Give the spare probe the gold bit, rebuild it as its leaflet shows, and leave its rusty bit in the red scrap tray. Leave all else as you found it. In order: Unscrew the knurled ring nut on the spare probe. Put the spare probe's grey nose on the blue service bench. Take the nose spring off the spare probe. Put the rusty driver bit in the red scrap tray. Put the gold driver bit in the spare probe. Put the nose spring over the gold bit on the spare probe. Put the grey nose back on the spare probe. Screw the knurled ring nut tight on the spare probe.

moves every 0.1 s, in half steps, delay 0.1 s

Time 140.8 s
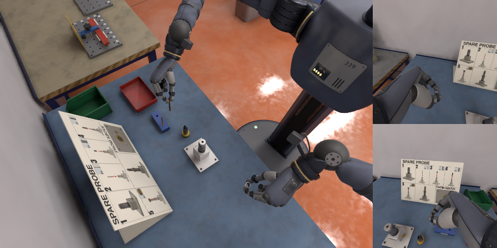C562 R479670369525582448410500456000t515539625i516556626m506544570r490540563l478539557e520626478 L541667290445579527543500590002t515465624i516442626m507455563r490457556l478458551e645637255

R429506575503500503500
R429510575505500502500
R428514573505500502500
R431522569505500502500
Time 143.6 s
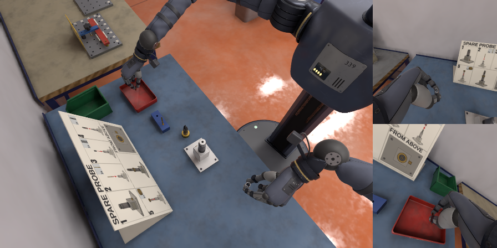C562 R440707409503600495410500456000t515539625i516556626m506544570r490540563l478539557e515626471 L541667290445579527543500590002t515465624i516442626m507455563r490457556l478458551e645637255

R510520477532500515500
R511522478530500516500
R511522478528500516500
R509522479525500514500
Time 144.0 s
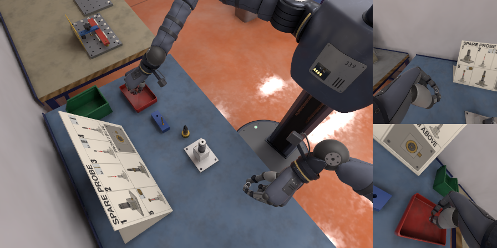C562 R442712404490597521410500456000t515539625i516556626m506544570r490540563l478539557e510626464 L541667290445579527543500590002t515465624i516442626m507455563r490457556l478458551e645637255

R508522482519500509500
R507524486510500504500
R507526491e494520485
R504524494e496518491 Lt502488496i502511496
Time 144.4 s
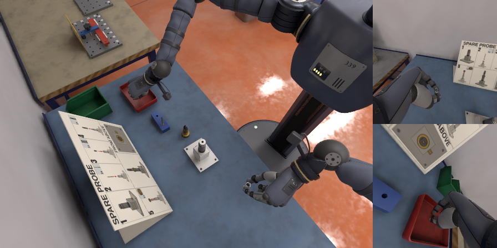C562 R444717401484593532410500456000t515539625i516556626m506544570r490540563l478539557e506628457 L541667290445579527543500590002t515465624i516442626m507455563r490457556l478458551e645637255

R501514497e498510494
Re499504498
R502500499
hold
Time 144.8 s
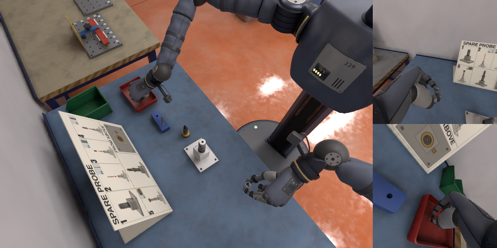C562 R444720400484593532410500456000t515539625i516556626m506544570r490540563l478539557e506631456 L541667290445579527543500590002t515465624i516442626m507455563r490457556l478458551e645637255

R501500502t501503499i500497499
Rt500501500i500499500
Rt500499500i500501500
Rt500498500i500502500
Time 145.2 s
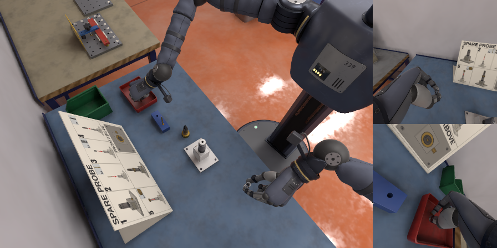C562 R444720400484593532410500456000t515539625i516557626m506544570r490540563l478539557e506631456 L541667290445579527543500590002t515465624i516442626m507455563r490457556l478458551e645637255

Rt500497500i500503500
Rt500495500i500505500
Rt500494500i499504500m500500502r500500501l500500501
Rt500496499r500500502l500500502
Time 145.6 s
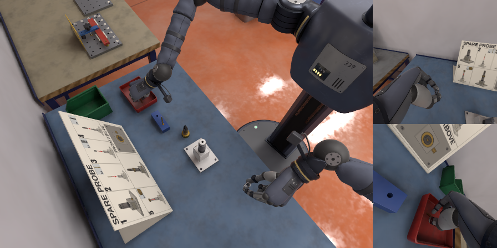C562 R444720401484593532410500456002t515535625i516560626m506544570r490540563l478539557e506631456 L541667290445579527543500590002t515465624i516442626m506455563r490457556l478458551e645637255

Ri499500499m500500502
Rm500500502r500500502
R500496500l501500501
R500480500
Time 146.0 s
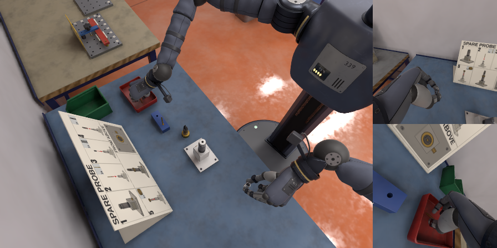C562 R444720401484594532410500456005t515532624i515561625m506544573r490540565l478539559e506631456 L541667290445579527543500590002t515465624i516442626m507455563r490457556l478458551e645637255

R502460499
R507442495488504498500
R513430490474510494500
R517428489468512491500
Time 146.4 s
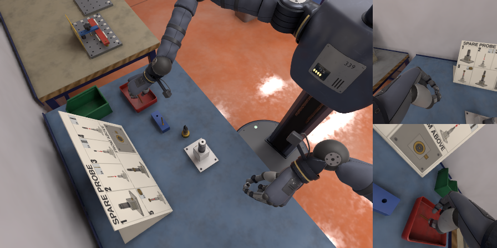C562 R445710399486595526409498458005t515532624i515561625m506544574r490540566l479539559e508629460 L541667290445579527543500590002t515465624i516442626m507455563r490457556l478458551e645637255

R518432486467514492500
R523444482467514492500
R528458478466512490500
R529472475466512490500
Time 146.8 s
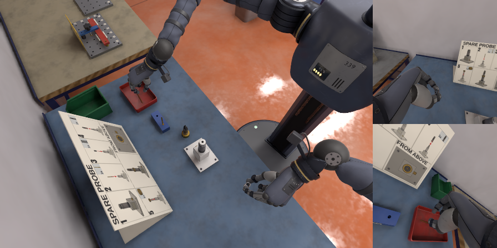C562 R450697395493600503405495469005t515532624i515561625m506544574r490540566l479539559e513627469 L541667290445579527543500590002t515465624i516442626m507455563r490457556l478458551e645637255

R530486477467514492500
R531498476467514492500
R534504473466512490500
R537508470466512490500
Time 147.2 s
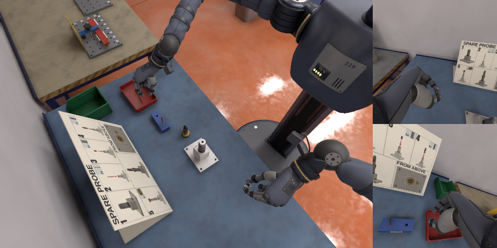C562 R457695389499598478402494480005t515532624i515561625m506544574r490540566l479539559e517627474 L541667290445579527543500590002t515465624i516442626m506455563r490457556l478458551e645637255

R537510470467514492500
R536512468467514492500
R538512467467512492500
R539512469467512492500
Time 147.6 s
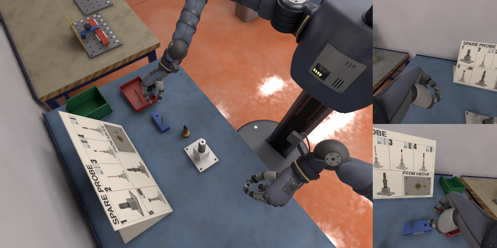C562 R465696381501589454400496491005t515532624i515561625m506544574r490540566l479539559e519629476 L541667290445579527543500590002t515465624i516442626m507455563r490457556l478458551e645637255

R536512472468512491500
R523508482479508496500
hold
hold
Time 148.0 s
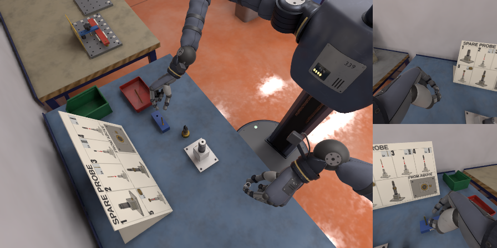C562 R471698375501579439400499498005t515532624i515561625m506544574r490540566l479539559e519630476 L541667290445579527543500590002t515465624i516442626m507455563r490457556l478458551e645637255

hold
R501510491
R501522482
R500528478e476500473
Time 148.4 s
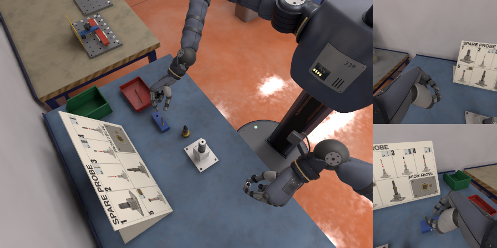C562 R471699375501579438400499498005t515532624i515561625m506544574r490540566l479539559e518630475 L541667291445579527543500590002t515465624i516442626m507455563r490457556l478458551e645637255

R500528478e480504472
R499522483500500500500e484508476
R502520488e489508483
R502512488e490502487
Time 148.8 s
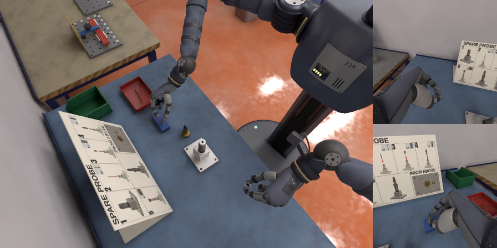C562 R471705370501579439400500498005t515532624i515561625m506544574r490540566l479539559e514631470 L541668290445579527543500590002t515465624i516442626m507455563r490457556l478458551e645637255

R500512489
R500508494
hold
hold
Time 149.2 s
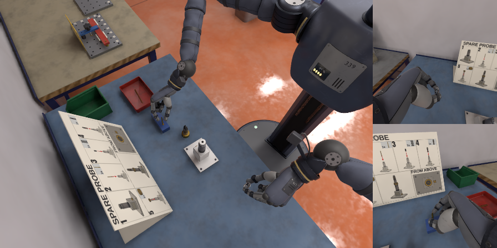C562 R471707368501579439400500498005t515532624i515561625m506544574r490540566l479539559e512632467 L541667290445579527543500590002t515465624i516442626m507455563r490457556l478458551e645637255

hold
R503500501
R503500501t500504500i500497500
Rt500505500i500496500
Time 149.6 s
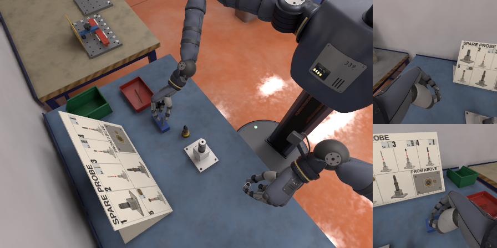C562 R471707368501579439400500498005t515532624i515561625m506544574r490540566l479539559e512632467 L541667290445579527543500590002t515465624i516442626m507455563r490457556l478458551e645637255

hold
Rt500505500i500496500
Rt500504500i501496500
Rt500504500i501496500
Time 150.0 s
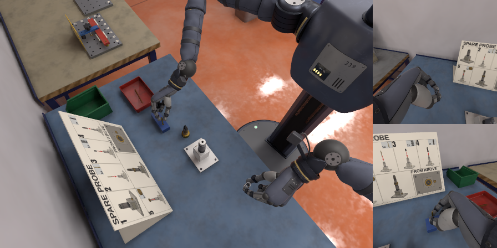C562 R471707369501579439400500498000t515538624i516557625m506544574r490540566l479539559e512632467 L541667290445579527543500590002t515465624i516442626m507455563r490457556l478458551e645637255

Rt500502499i500498499
Rt500503499i500498499m500500499r500500499l500500499
Rm500500498r500500498l500500498
R500494500i500497499m500500497r500500497
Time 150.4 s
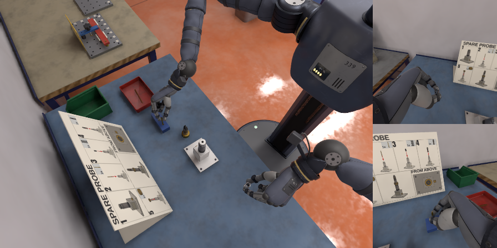C562 R471707369501579439400500498000t515539624i516556625m506544573r490540565l479539559e512632467 L541667290445579527543500590002t515465624i516442626m507455563r490457556l478458551e645637255

R500488500l500500498
R500484500
R501486502
R500492500
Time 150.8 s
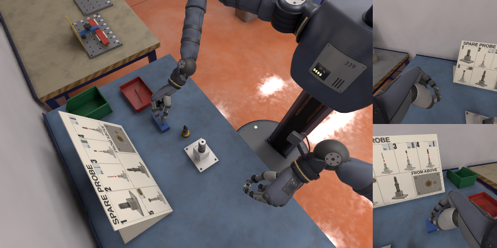C562 R471705369501579439400500498000t515539625i516556625m506544571r491540563l479539557e513632468 L541667290445579527543500590002t515465624i516442626m507455563r490457556l478458551e645637255

hold
hold
hold
R501486502
R501474502
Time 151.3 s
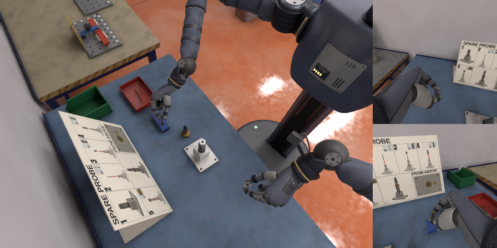C562 R471704368501579439400500498000t515539625i516556625m506544571r491540563l479539557e513631468 L541667290445579527543500590002t515465624i516442626m507455563r490457556l478458551e645637255

R500468500
R501466497
R508444493
R514422488
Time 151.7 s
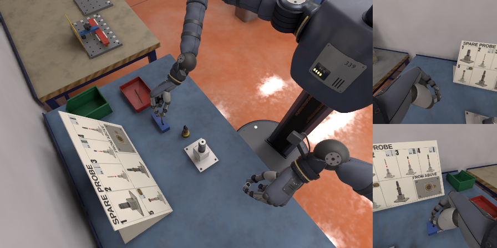C562 R471698369501579439400500498000t515539625i516556625m506544571r491540563l479539557e514630470 L541667290445579527543500590002t515465624i516442626m507455563r490457556l478458551e645637255

R521408483 Lt501489497
R527406476500498500500
R541420464500490500500
R556438451499480498500
